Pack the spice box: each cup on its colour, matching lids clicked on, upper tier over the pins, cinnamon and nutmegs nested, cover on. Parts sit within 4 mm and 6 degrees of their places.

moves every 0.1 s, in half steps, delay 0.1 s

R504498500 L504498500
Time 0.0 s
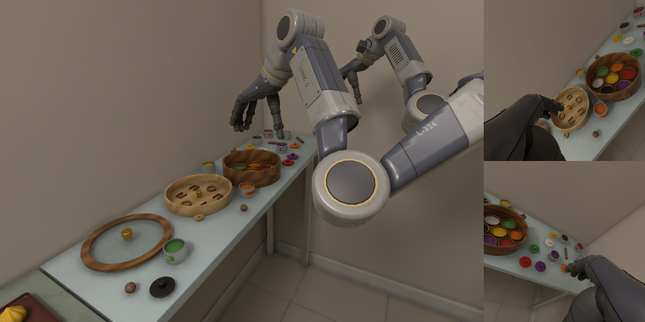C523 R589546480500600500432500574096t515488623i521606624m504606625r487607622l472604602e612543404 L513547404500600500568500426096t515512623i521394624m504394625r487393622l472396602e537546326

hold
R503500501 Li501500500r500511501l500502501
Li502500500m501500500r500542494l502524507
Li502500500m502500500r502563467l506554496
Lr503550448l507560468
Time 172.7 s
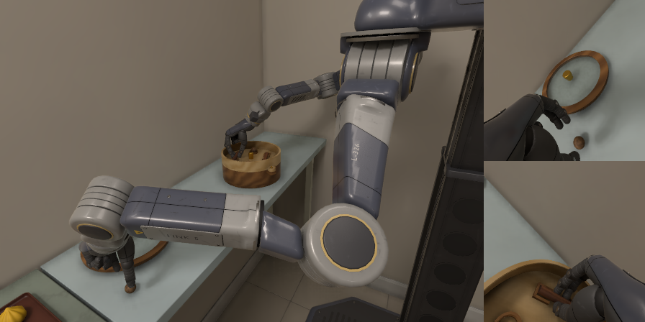C523 R494591479494600502405493530008t515534625i525556626m506557625r490543556l478542551e587539517 L441599347500600500563500423042t515482625i524424625m506425625r490460566l479461559e530558312

R503496501t500503499i500498499m500499499 L504528502i500505500
Rt500499500i500501500m500501500 L504534502t500494499m500504500
Rt500498500i500502500m500502500e497492502 L503530501t500497500i500505500m500504500
Rt500497500i500504500m500503500 L503522501t500498500i500504500m500504500
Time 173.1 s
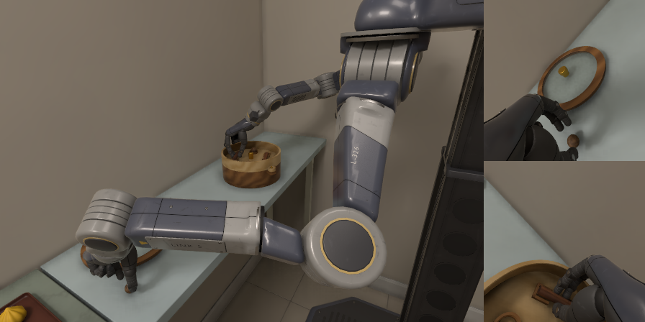C523 R494591479494600502405493531011t515532625i525557626m506559625r490543556l478542551e587539517 L441604348500600500563500423031t515476624i524429625m506429625r490460566l479461559e531560314

R505494501t500496500i500505500m500504500 L503510501t500498500i500505500m500504500
R516478512t500498500i499507500r500498504l501498502 L503502501t500497500i500505500m500504500
R528462528500498500500i499504499m500502500r500499503l501497504 Li500505500m500504500
R549456548501496497500t500501499m500501500r500498507l500499504 Lt500497500i500505500m500504500
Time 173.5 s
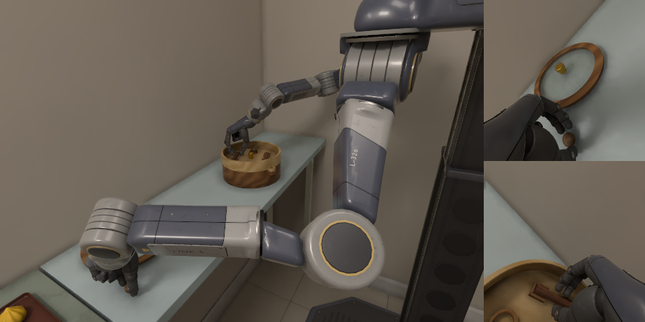C523 R496587480494600502405493530019t515529625i524563626m506563625r490542558l478541552e588537518 L441607348500600500563500423023t515473624i524436625m506435625r490460566l479461559e531561315

R566456566501492497500r500500504l500499503e583466535 L503496501t500497500i500505500m500504500
R576460574498490497500r500500504e598462533 Lt500497500i500505500m500504500
R577466576498490497500r500500502l500500502e602466524 Lt500496500i500505500m500504500
R577468576500490496500r500500502l501500502e600470513 Lt500499500i499501500m500501500
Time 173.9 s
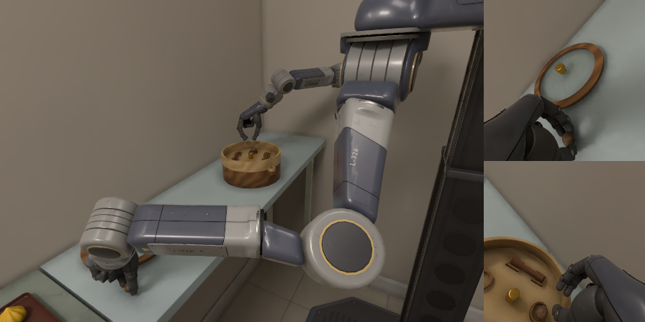C523 R510579494496600501403496525019t515530624i524564625m506563625r490541563l478539556e605531525 L441607348500600500563500423016t515471624i524441626m506439625r490460566l479461559e531561315

R577470576499490494500r500500502e600472504 Lt500494499i499502499m500501499r500500499l500500499
R577476576499490494500l501500502e597476496 Lt500492498m500502499r500500497l500500497
R575482572498490497500r500499501e586480489 Lt501491498i499504499m500504499
R560494560e569490487 Li499505499r500500497l501500497
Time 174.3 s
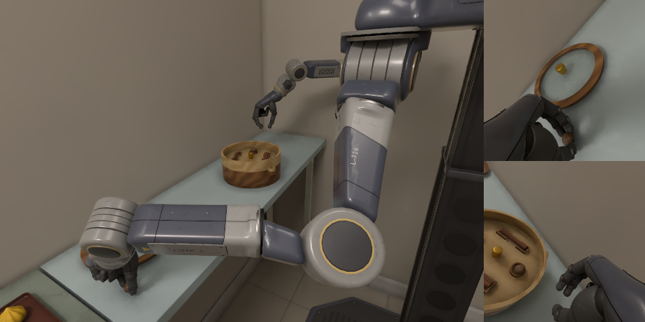C523 R527573511499600501402499517019t515530624i524564625m506563625r490541565l479539558e627525526 L441607348500600500563500423015t515470624i524441626m506439625r490460564l479461557e531561315

R542504540499498498500l500500501 L504496502t501493498m500505498r500500497
R523506519 L510480513r500500497l501499498
R508504507 L517464529r500500497l500499498e507494492
L532456555e510498494
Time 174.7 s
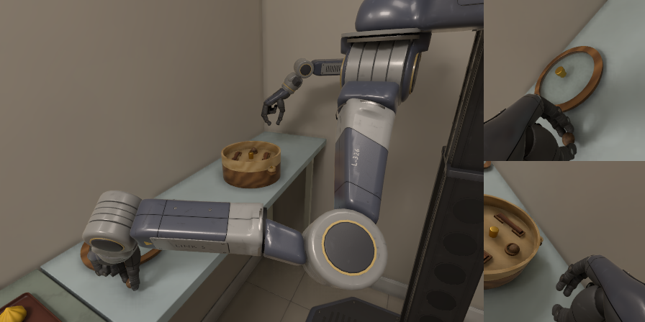C523 R534573518500600500401500516019t515530624i524564625m506563625r490540566l479539560e638524524 L442604350500600500563500423014t515470624i524442626m507440625r491460560l479460555e531561315

L546456575498502501500e514506501
R502498499 L554464589500504500500r499499499l500499499e510512506
L554470593500506500500e503512510
L553474592500506500500e498512513
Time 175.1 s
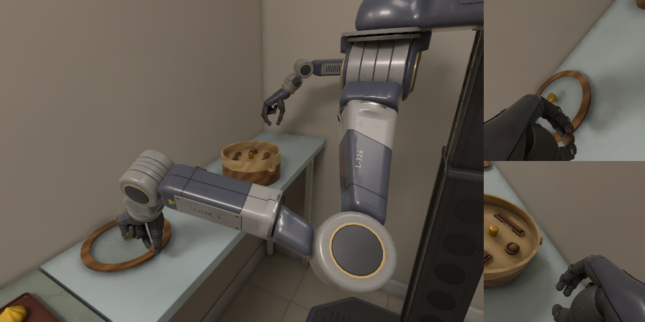C523 R534574518500600500401500516019t515530624i524564625m506563625r490540566l479539560e638524524 L450596364500600500562500422014t515470624i524442626m507440625r490460559l479460553e534562314

L554476593502506499500i500503499r500499499l500500499e493510516
L554480593502506499500e488510519
L553480592500506500500e480508521
L556480592500506500500e472506523
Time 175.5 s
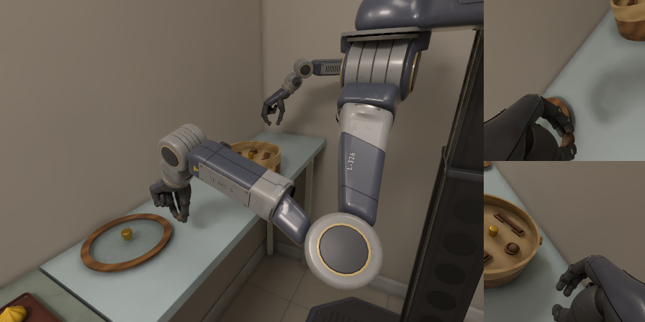C523 R534573518500600500401500516019t515530624i524564625m506563625r490540566l479539560e638524524 L463591387500600500558500419014t515470624i524442626m507440625r490459558l478459552e533565317

L556478592502506499500
L554478593502506499500
L553480592500506500500
L553480592500506500500
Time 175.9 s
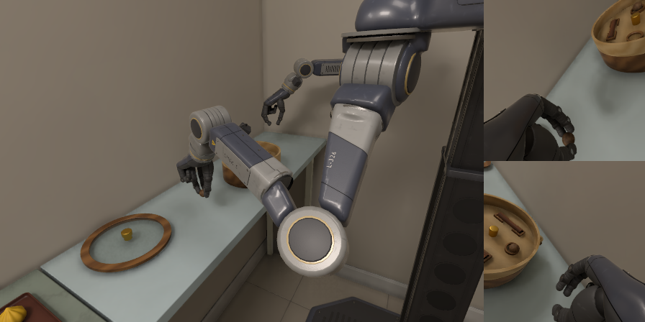C523 R534573518500600500401500516019t515530624i524564625m506563625r490540566l479539560e638524524 L475586408500600500555500416014t515470624i524442626m507440625r490459558l478459552e526566323

L554478593502506499500e446490550
L555478591502506499500e443486557
L555480591501506502500e445486564
L554482593501506502500
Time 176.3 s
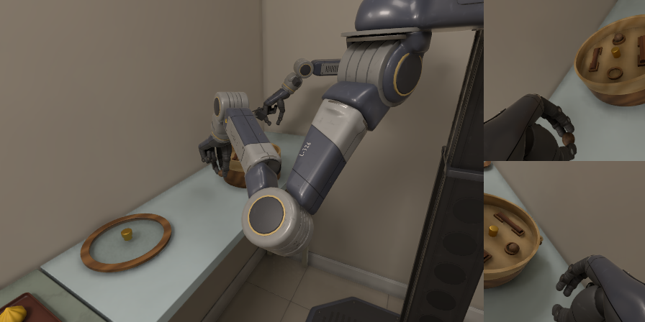C523 R534574518500600500401500516019t515530624i524564625m506563625r490540566l479539560e638524524 L487582428500600500551500414014t515470624i524442626m507440625r490459558l478459552e515564334

L554482593500506500500
L556486592502506499500
L555492591503506501500e467482586
L550506582t502492499r500499500e479484579
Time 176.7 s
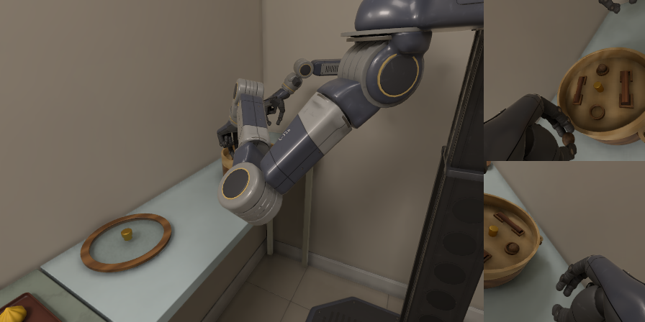C523 R534574519500600500401500516019t515530624i524564625m506563625r490540566l479539560e638524524 L498579449500600500547500412014t515470624i524442626m507440625r490459558l478459552e504561352

L543518570
L527530542
L511538515
L502526499500500500500
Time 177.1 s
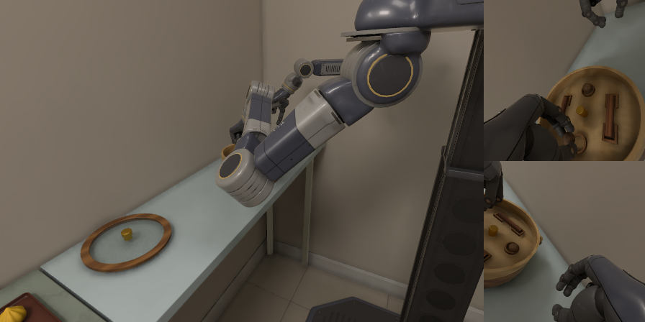C523 R534574519500600500401500516019t515530624i524564625m506563625r490540566l479539560e638524524 L506584462500600500546500411014t516470625i524442626m507440625r490458558l478459552e502560366

R500498496
hold
hold
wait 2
R500498496
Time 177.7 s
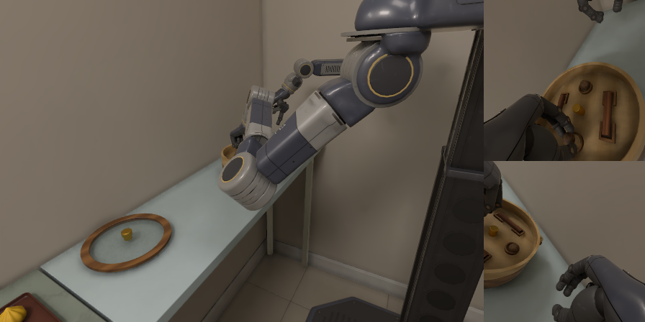C523 R534574519500600500401500516019t515530624i524564625m506563625r490540566l479539560e638524524 L506586462500600500546500411014t516470625i524442626m507440625r490458558l478459552e504562365

R500498493
hold
hold
hold
L499504498
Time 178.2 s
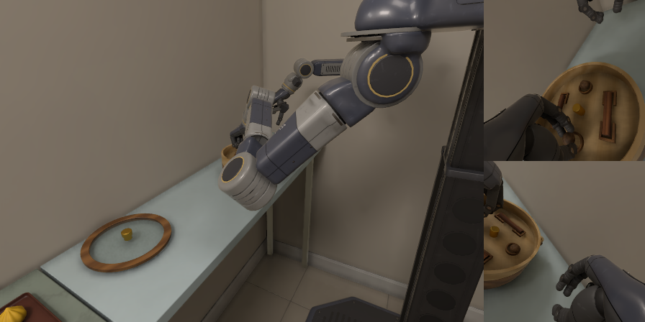C523 R534574518500600500401500516019t515530624i524564625m506563625r490540566l479539560e638524524 L505586462500600500546500411014t516470625i524442626m507440625r490458558l478459552e504562365

L499510498
L499512498
L499512498
L501510497
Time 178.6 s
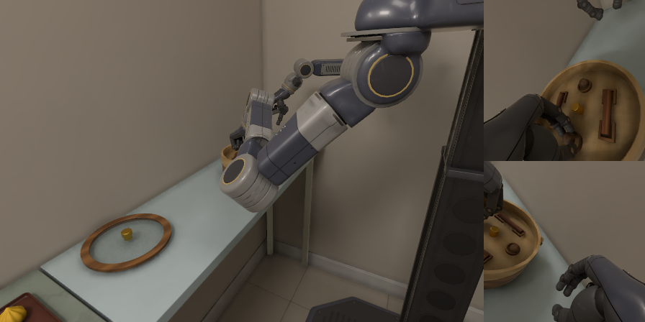C523 R534574518500600500401500516019t515530624i524564625m506563625r490540566l479539560e638524524 L505588462500600500546500411014t516470625i524442626m507440625r490458558l478459552e504562365

L501506497
hold
hold
Lt500494498i499503499m499502499
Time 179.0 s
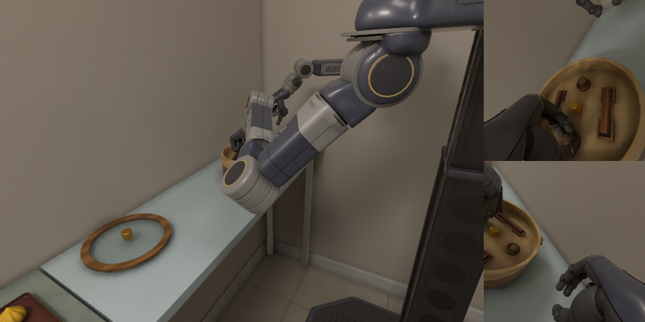C523 R534574518500600500401500516019t515530624i524564625m506563625r490540566l479539560e638524524 L505590462500600500546500411014t516470625i524442626m507440625r490458558l478459552e505563365

L501496497t500498500i500501500m500501500
Lt500501500i500499500m500499500
Lt500502500i500498500m500498500
Lt500503500i500496500m500497500
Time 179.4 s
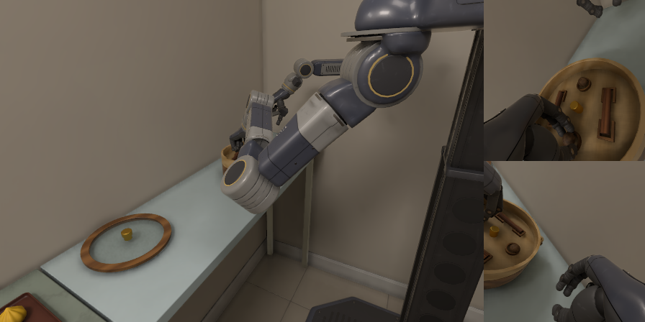C523 R534574518500600500401500516019t515530624i524564625m506563625r490540566l479539560e638524524 L505589462500600500546500411016t516471625i524441626m507439625r490458558l478459552e505563365

Lt500504500i500495500m500496500
Lt500510500i500487500m500489500r500502503l500501503
L502494499t500510500i500486500m500487500r500503504
L502476499t500507499i499489499r500501506
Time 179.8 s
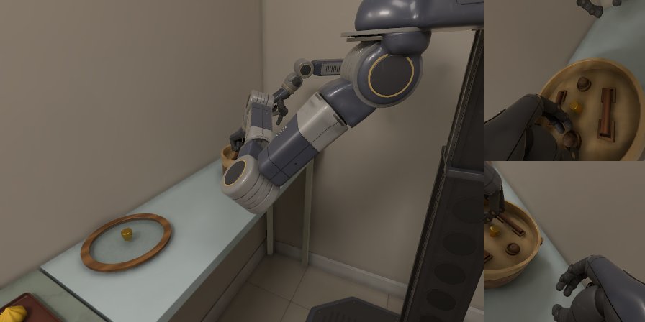C523 R534574518500600500401500516019t515530624i524564625m506563625r490540566l479539560e638524524 L505589462500600500546500411033t516478625i524431626m507430625r490459559l478460554e505563365

L500458496l500500502
L492454486r500499503e479476500
L476462475r500500502l500500502
L455476455r500500502
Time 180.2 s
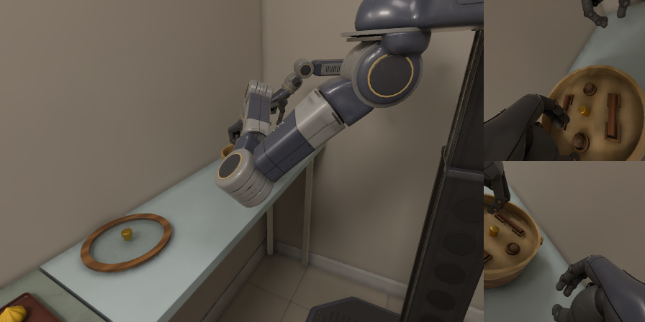C523 R534574518500600500401500516019t515530624i524564625m506563625r490540566l479539560e638524524 L504581460500600500546500411045t516483624i523423625m507423625r490460564l478460556e502560366

L435490436l501500502
L425500428
L424506426e514500432
L424510426l500501501e516498435
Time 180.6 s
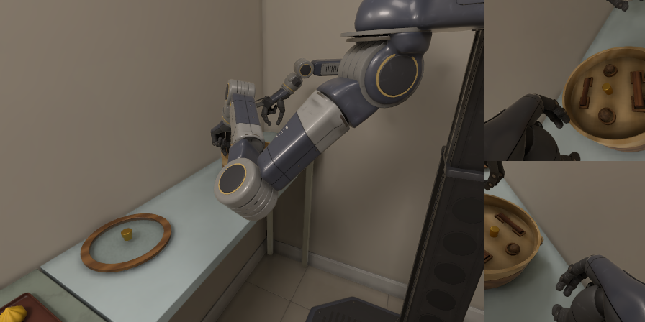C523 R534573518500600500401500516019t515530624i524564625m506563625r490540566l479539560e638524524 L489580447500600500546500411045t516483624i523423625m507423625r490460566l479460558e503560354

L425512428e518500443
L427512427e519500449
L425512428
L425512428
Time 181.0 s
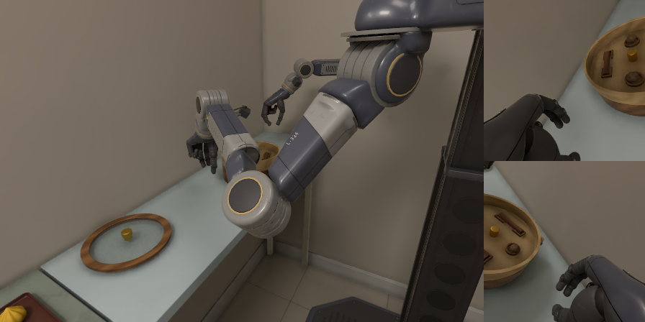C523 R534573518500600500401500516019t515530624i524564625m506563625r490540566l479539560e638524524 L473582432500600500546500411045t516483624i523423625m507423625r490460566l478461559e507560341

L425512428
L425512428
L425512428e500486477
L425512428e495482480
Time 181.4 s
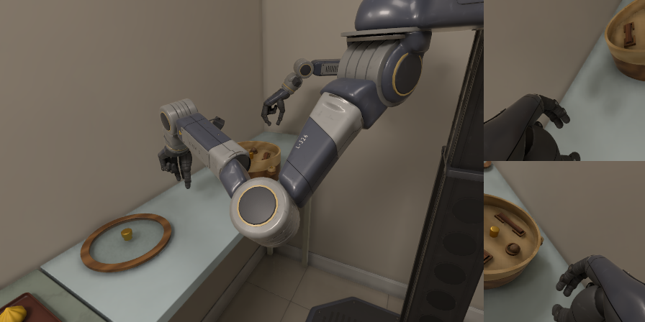C523 R534574518500600500401500516019t515530624i524564625m506563625r490540566l479539560e638524524 L456585416500600500546500411045t516483624i523423625m507423625r490460566l478461559e510559334

L425510428e492482486
L426512429e489482493
L426512429e486480496
L429516430e483480503
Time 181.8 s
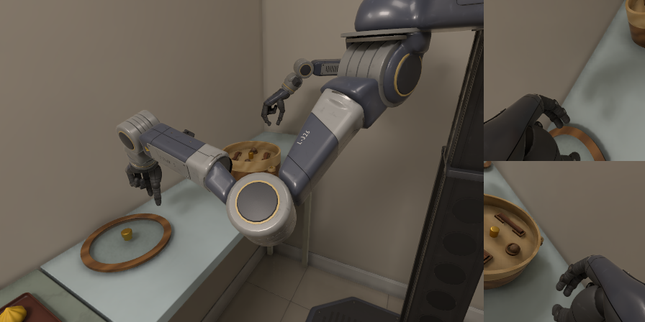C523 R534573518500600500401500516019t515530624i524564625m506563625r490540566l479539560e638524524 L440588400500600500546500411045t516483624i523423625m507423625r490460566l478461559e509556330

L433520433e481480507
L446524448
L466524466
L485514483
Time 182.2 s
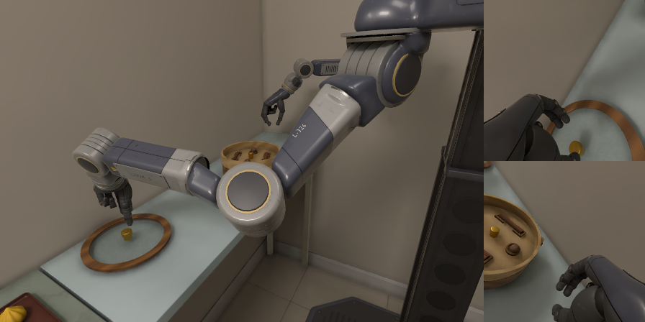C523 R534574518500600500401500516019t515530624i524564625m506563625r490540566l479539560e638524524 L426593388500600500546500411045t516483624i523423625m507423625r490460566l478461559e505552331

L497504495
hold
hold
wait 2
L504498502
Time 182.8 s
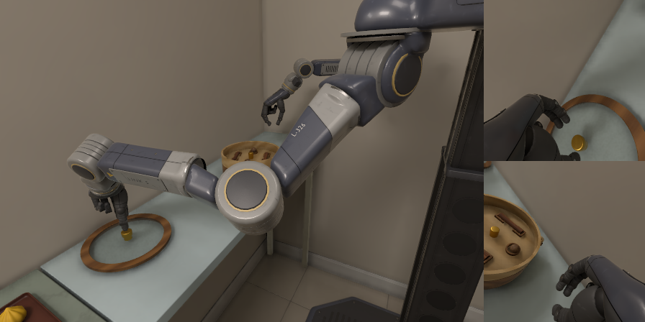C523 R534573518500600500401500516019t515530624i524564625m506563625r490540566l479539560e638524524 L425594387500600500546500411045t516483624i523423625m507423625r490460566l478461559e505552332

hold
hold
hold
L503516498t499495500i500504500m500505500
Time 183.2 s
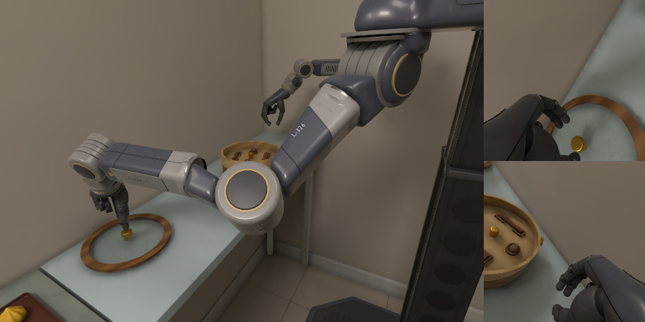C523 R534573518500600500401500516019t515530624i524564625m506563625r490540566l479539560e638524524 L425594387500600500546500411045t516483624i523423625m507423625r490460566l478461559e505552332

L503534498
L502542499i500504500m500505500
L502538499t500496500i500504500m500505500
L502526499i500504500m500505500
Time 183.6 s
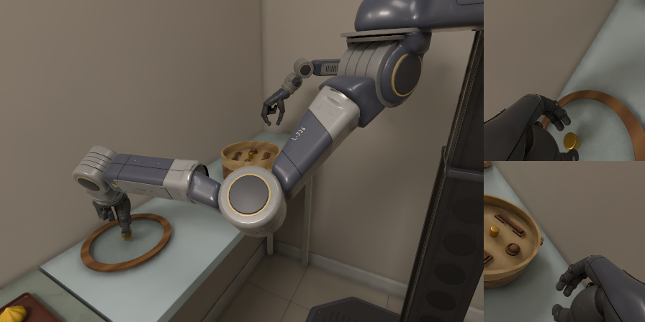C523 R534573518500600500401500516019t515530624i524564625m506563625r490540566l479539560e638524524 L425602387500600500546500411035t515478624i523427625m507429625r490460566l478461559e506554333

L502512499t500497500i500504500m500505500
Lt500496500i500504500m500506500
Li500504500m500506500
Lt500501500i500504500m500506500
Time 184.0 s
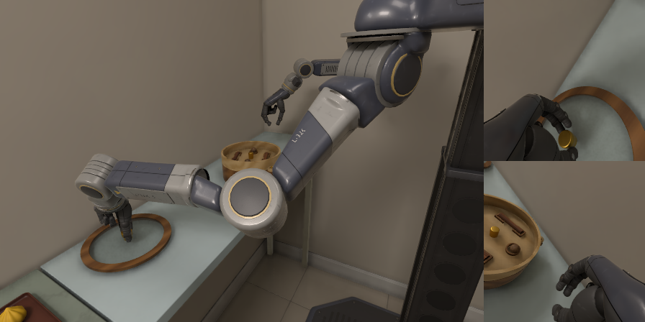C523 R534573518500600500401500516019t515530624i524564625m506563625r490540566l479539560e638524524 L425604387500600500546500411027t515475624i523432625m507435626r490460566l478461559e506555334

Li500504500m500501499
Li500504500
Li500504500
Li500504500
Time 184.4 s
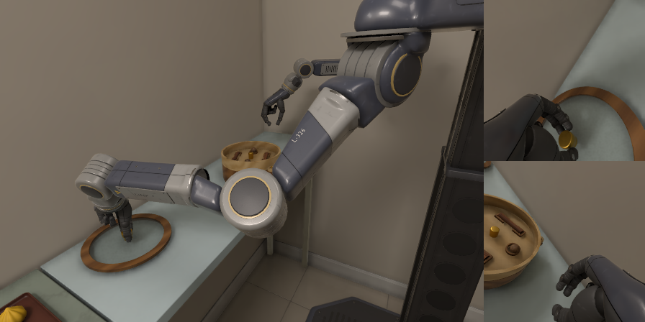C523 R534574518500600500401500516019t515530624i524564625m506563625r490540566l479539560e638524524 L425604387500600500546500411024t515476624i523438625m507437625r490460566l478461559e506555334

Li500504500
Lt500496500i500501500m500501500
Lt501490498i499503499m499504499r500500498l501500499
L503500498t501490498r500500497l501499497
Lt501490498i499504499r500500497
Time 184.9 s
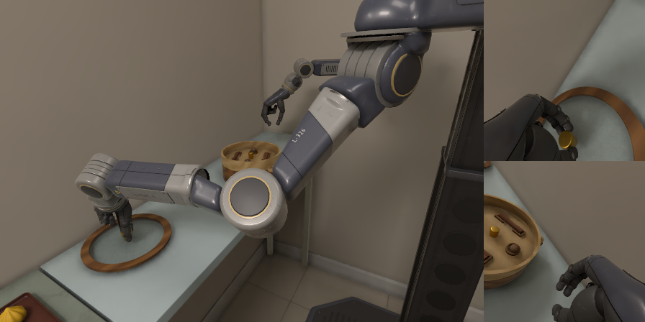C523 R534573518500600500401500516019t515530624i524564625m506563625r490540566l479539560e638524524 L425604387500600500546500411020t515475624i523440625m506438625r490460565l479461558e506555334

Lt501489498i499505498m500504498r500500497l501500497
L503496501t501487497i499507498m500505498r500500497l500500498
L508476507r500500497l500500498
L516452516t501486497i499508498m500507498r500500497l500500498e497486488
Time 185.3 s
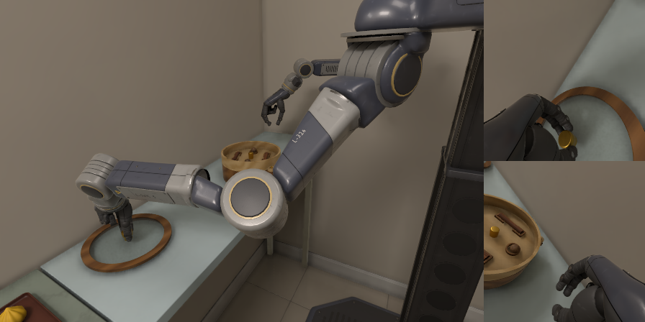C523 R534574518500600500401500516019t515530624i524564625m506563625r490540566l479539560e638524524 L426604387500600500546500411019t515474624i523440625m506438625r490460561l479460555e506555334

L535436535500502500500t501484496i499509497m500508497l500499498
L556434556500506500500t501485496r500499497l500499498
R503500501 L568442569500508500500t501483496i499509497m500508497l500499498
L572452572500508500500t502481494i498510496m500509496e499502503
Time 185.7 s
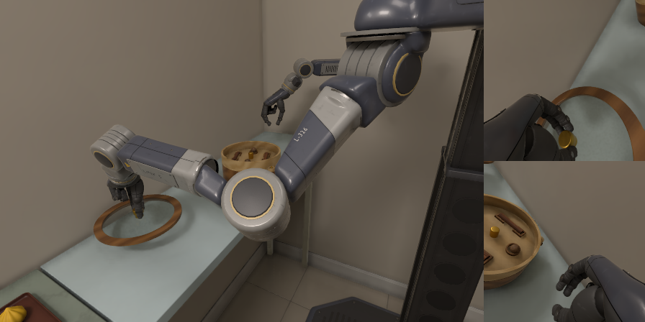C523 R534573518500600500401500516019t515530624i524564625m506563625r490540566l479539560e638524524 L434591396500600500544500410019t515473624i524441625m506439625r490459558l479459552e507554331

L573462573502510499500t502480494m499510496r499499499l500499499e495500507
L574466575502512499500e491500512
L575470577500512500500r500499499e488500519
L575472577500510500500e485498525
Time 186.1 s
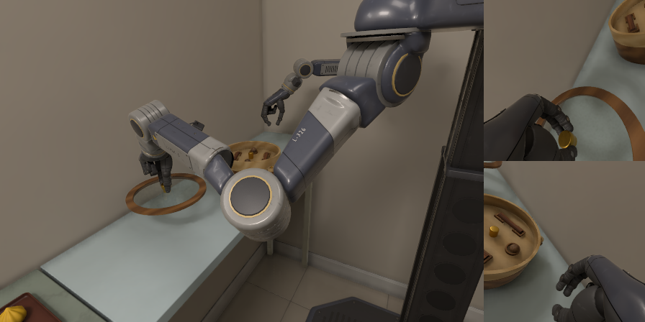C523 R534574518500600500401500516019t515530624i524564625m506563625r490540566l479539560e638524524 L450583413500600500536500407018t515473624i523441625m506439625r490458557l478458551e507555332

L575474577500510500500e483496531
L575476577502512499500e481496534
L575478577502512499500e479494540
L575478577500510500500e478492545
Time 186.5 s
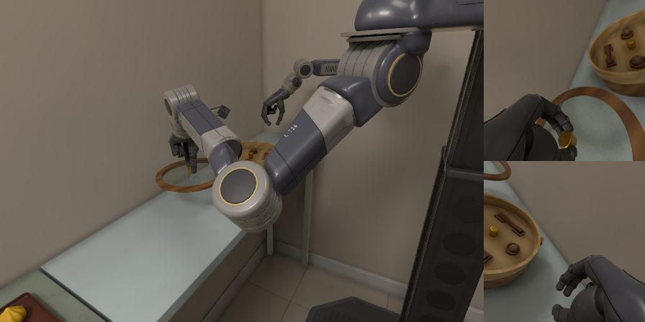C523 R534574518500600500401500516019t515530624i524564625m506563625r490540566l479539560e638524524 L466578430500600500529500404018t515473624i523441625m505439625r490458556l478458551e504554338

L577480576500510500500e476490551
L578482577502510499500e477490555
L576482578502510499500e476488562
L575482577500512500500e479486568
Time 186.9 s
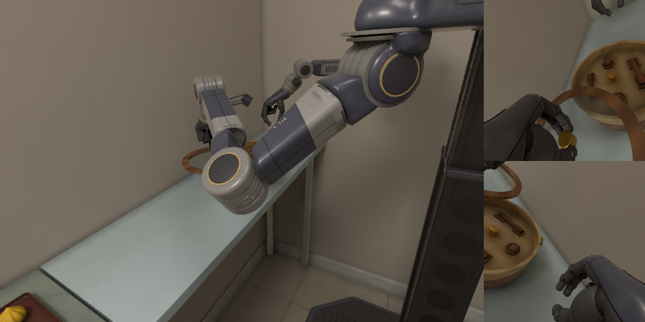C523 R534574518500600500401500516019t515530624i524564625m506563625r490540566l479539560e638524524 L482575447500600500521500402018t515473624i523441625m505439625r490458556l478458551e499552348

L575486577500512500500e484486572
L575488577500510500500e488484574
L577496576500508500500e493486576
L572504572503506501500e500490572
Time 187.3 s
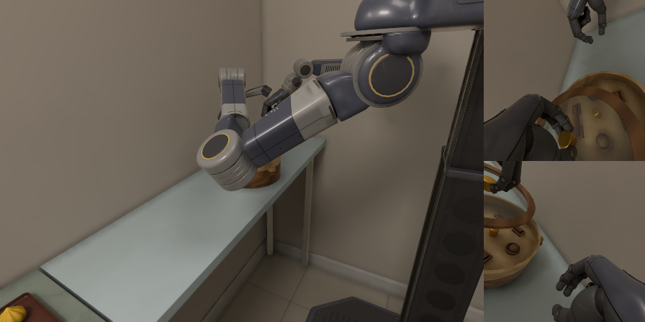C523 R534574518500600500401500516019t515530624i524564625m506563625r490540566l479539560e638524524 L498572464500600499513499401018t515473624i523441625m505439625r490458556l478458551e495549364

L555516554503504501500
L535524533
L517518513
hold
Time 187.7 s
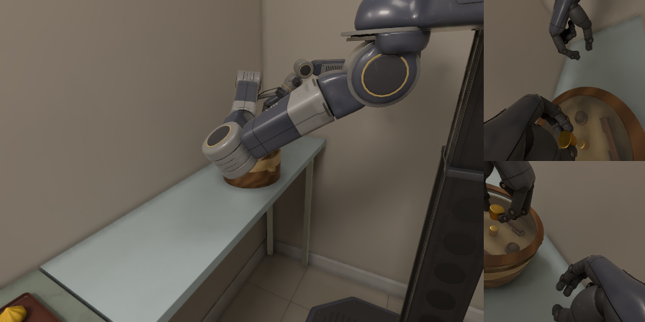C523 R534574518500600500401500516019t515530624i524564625m506563625r490540566l479539560e638524524 L509576476500600500511500401018t515473624i523441625m505439625r490458556l478458551e496549376

hold
hold
hold
hold
